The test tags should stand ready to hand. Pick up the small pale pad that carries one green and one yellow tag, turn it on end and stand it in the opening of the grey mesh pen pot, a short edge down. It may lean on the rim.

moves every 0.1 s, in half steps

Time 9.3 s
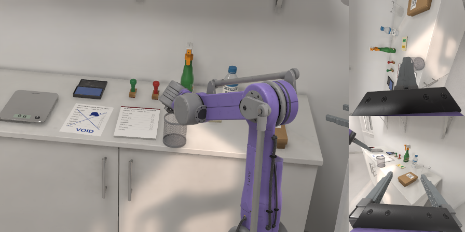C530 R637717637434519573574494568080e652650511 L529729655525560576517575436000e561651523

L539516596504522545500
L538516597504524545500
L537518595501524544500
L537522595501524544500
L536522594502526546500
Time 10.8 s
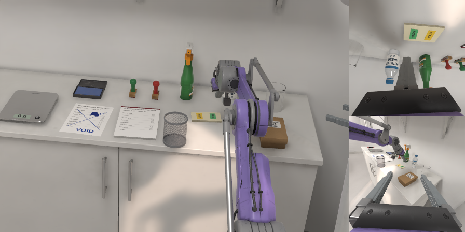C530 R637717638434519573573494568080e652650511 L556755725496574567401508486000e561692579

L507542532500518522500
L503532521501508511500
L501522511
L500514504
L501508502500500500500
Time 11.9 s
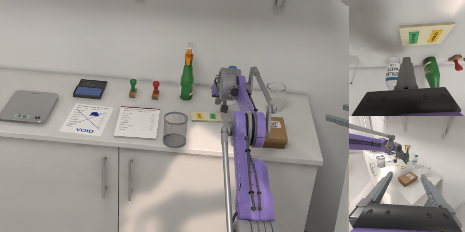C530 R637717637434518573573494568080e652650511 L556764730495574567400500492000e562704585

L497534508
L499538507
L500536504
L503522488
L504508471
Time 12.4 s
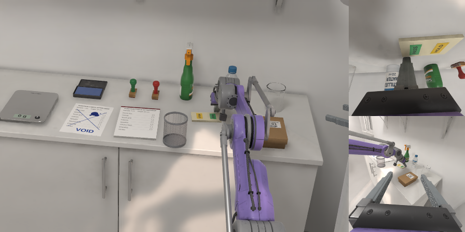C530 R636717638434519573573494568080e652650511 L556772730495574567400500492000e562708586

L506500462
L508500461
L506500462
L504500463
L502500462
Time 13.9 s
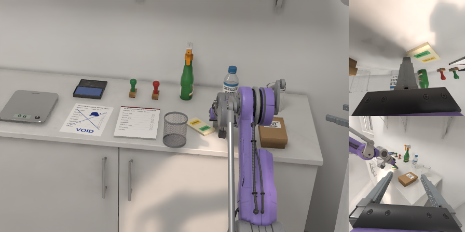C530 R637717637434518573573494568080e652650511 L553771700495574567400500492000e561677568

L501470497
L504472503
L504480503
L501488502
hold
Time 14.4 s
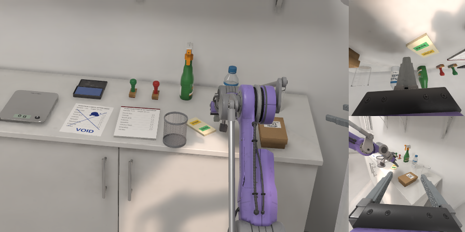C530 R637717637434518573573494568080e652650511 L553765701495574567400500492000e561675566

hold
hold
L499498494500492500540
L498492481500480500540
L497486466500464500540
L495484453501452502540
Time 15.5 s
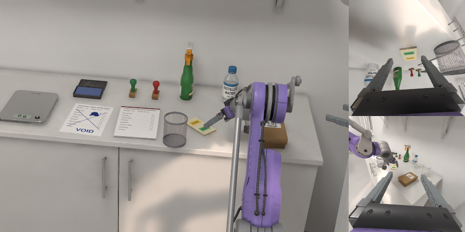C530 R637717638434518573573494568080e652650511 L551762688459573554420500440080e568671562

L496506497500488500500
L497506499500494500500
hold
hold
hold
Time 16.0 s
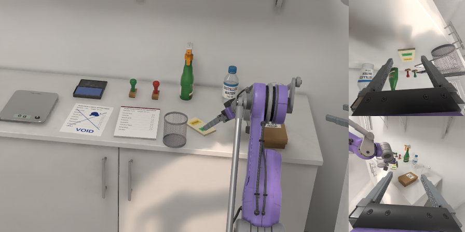C530 R637717637434518573573494568080e652650511 L550763687456573552424500435080e568672563

L496514506
L490530511500498500500
L485538516
L485538516
L490530511
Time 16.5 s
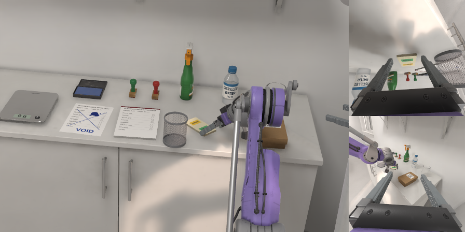C530 R637717638434519573573494568080e652650511 L548770690455573551424500434080e568677568

L495518507500500500469
L497510504
L498504501
hold
L500500500
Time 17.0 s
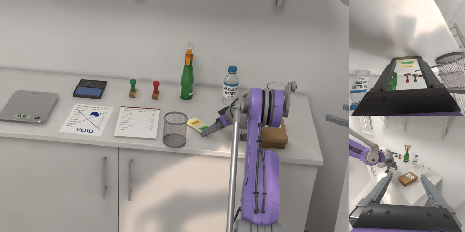C530 R637717638434518573573494568080e652650511 L547773691455573551424500434059e568678569

hold
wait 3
L496484497498502501500
L491466495495506504500
L485446492487518515500
L482430491480530527500
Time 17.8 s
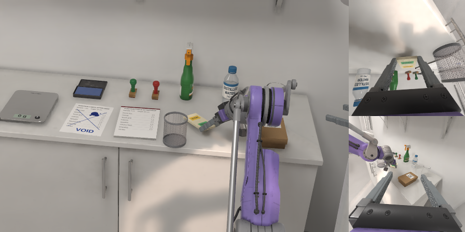C530 R637717638434518573573494568080e652650511 L546768691455574551422496438059e567675566

L480426490473540535500
L479430488468546540500
L477434489466546541500
L477436489466546541500
L476440487464546540500
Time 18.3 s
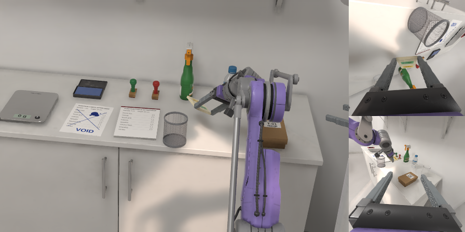C530 R637717638434518573573494568080e652650511 L539747687450571549414451484059e566668559

L475444485464546540500
L473446486464546540500
L473448486461546539500
L473450486458544538500
L473454484460544537500
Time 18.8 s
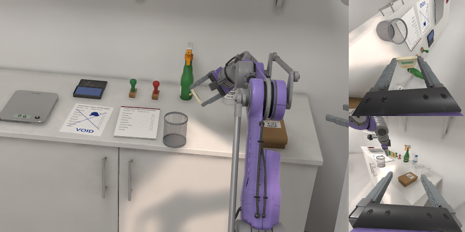C530 R637717637434518573573494568080e652650511 L532732683445570545443429541059e565664554

L471458485460546537500
L471462485457546536500
L473466484456544534500
L473470484456544534500
L473474486455544535500
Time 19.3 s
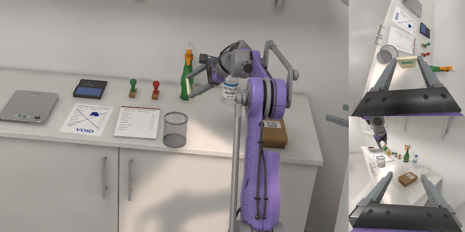C530 R637717638434518573573494568080e652650511 L524722679441569542492443582059e563662550

L476478487454544533500
L479484488455544531500
L479488488454544529500
L481494489459538526500
L485500492466532521500
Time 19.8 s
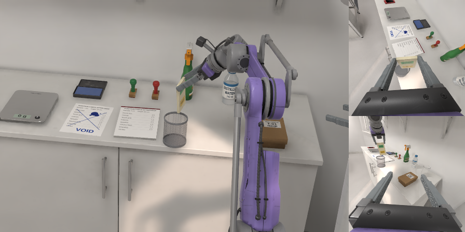C530 R637717637434518573573494568080e652650511 L518718676437568537539486591059e562661549

L488506494476522514500
L492510497488512508500
L497510499495504504500
L499506498
hold
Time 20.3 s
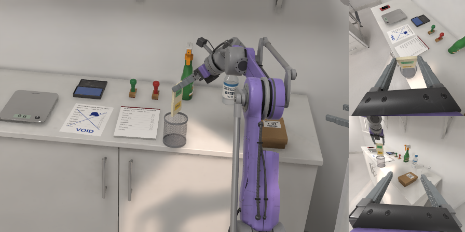C530 R637717638434518573573494568080e652650511 L517720675436568536549500587059e562661549

L500500500
hold
hold
L500508500501500497500
L499520498
L499536498
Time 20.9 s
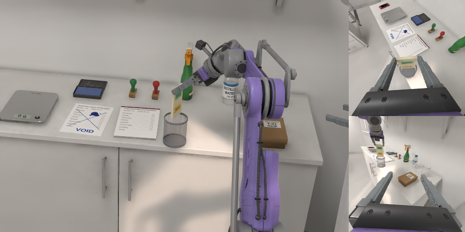C530 R637717637434518573573494568080e652650511 L516723674437568536549499587059e562661549

L500552500
L500562500
L500564500
L502562499
L502556499
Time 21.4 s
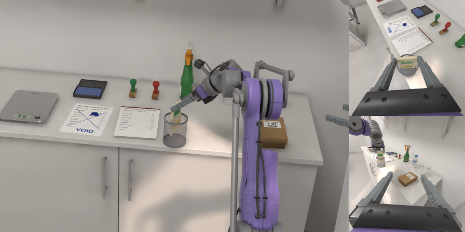C530 R637717638434519573573494568080e652650511 L516738674437568536549499587059e562664553

L502546499
L500536500
L500524500
L500512500
L500506500
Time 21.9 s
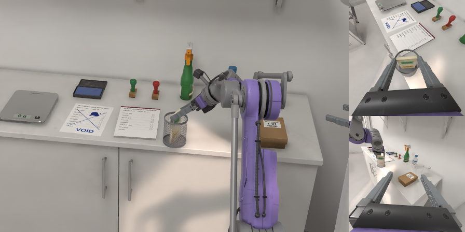C530 R637717638434518573573494568080e652650511 L516747674437568536549499587059e562666556

hold
hold
hold
L500500500500500500514
hold
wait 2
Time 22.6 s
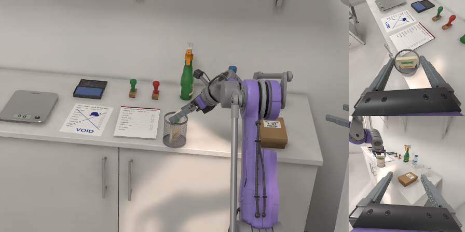C530 R637717638434518573573494568080e652650511 L516747674437569536549499587073e562666556

hold
hold
L504492498500500500507
L511480495
L523460487
L538438477
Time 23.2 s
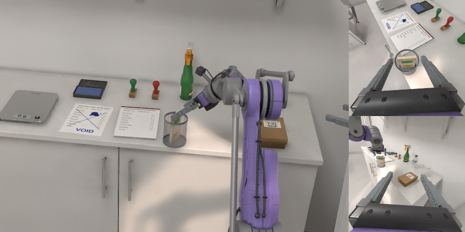C530 R636717638434519573573494568080e652650511 L519743673437569536549499587080e562664553

L548426470
L552426469
L545438474
L532458483
L518478491
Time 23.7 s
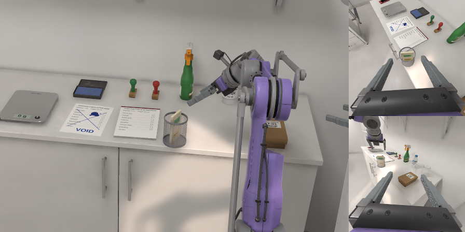C530 R637717637434518573573494568080e652650511 L531726666437569536549499587080e565658543

hold
hold
hold
hold
hold
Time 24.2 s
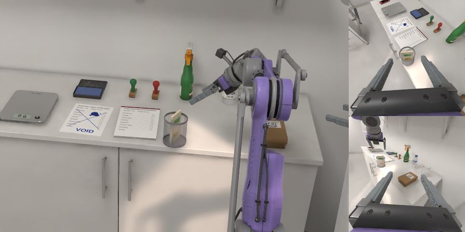C530 R637717637434518573573494568080e652650511 L532725666437569536549499587080e565657542

hold
hold
hold
hold
hold
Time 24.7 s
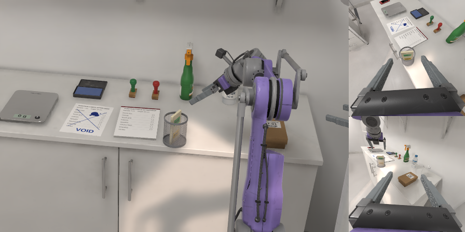C530 R637717637434518573573494568080e652650511 L532725666437569536549499587080e565657542

done
